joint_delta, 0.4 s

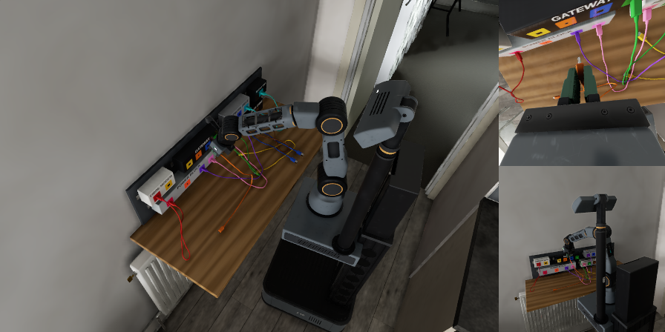R joints -16 4 108 -18 47 41, 511 87 1141, 43 -11 -90, -25 -97 0, 11. Torso joints 528. Base. Camera 34 859 2099, 26 -59 -76, -92 -40 0

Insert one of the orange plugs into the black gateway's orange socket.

R537587491524415426490 B500500500
